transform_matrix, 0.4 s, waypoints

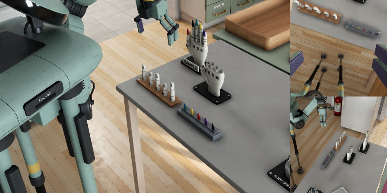R 517 -136 353, 16 2 -99, -2 -100 -2, 117. Base. Camera -509 -885 1034, 63 51 -59, 58 -81 -7
matrix: 0.987 -0.015 0.161 0.517 -0.018 -1.000 0.016 -0.136 0.161 -0.019 -0.987 0.353; gripper: 0.117
base: 0.000 0.000 0.000

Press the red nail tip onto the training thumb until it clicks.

matrix: 0.956 0.269 0.122 0.536 0.267 -0.963 0.032 -0.192 0.126 0.002 -0.992 0.337; gripper: 0.067
